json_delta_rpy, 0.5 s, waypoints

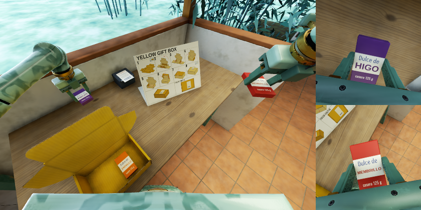R 422 -318 343, 34 -3 -94, -10 -100 0, 56. L 533 380 159, -1 -1 -100, 75 -66 0, 57. Base. Head 0 52. Camera 144 0 580, 61 0 -79, 0 -100 0

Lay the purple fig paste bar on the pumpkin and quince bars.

{"right": {"position": {"x": -0.3, "y": -0.1, "z": 0.4}, "grip": 0.49}, "left": {"position": {"x": -0.2, "y": -0.2, "z": 0.5}, "rotation": {"roll": 0.0, "pitch": 0.0, "yaw": 0.1}, "grip": 0.50}, "base": {"forward": -6.4, "left": -8.4, "turn_left": 2.4}}
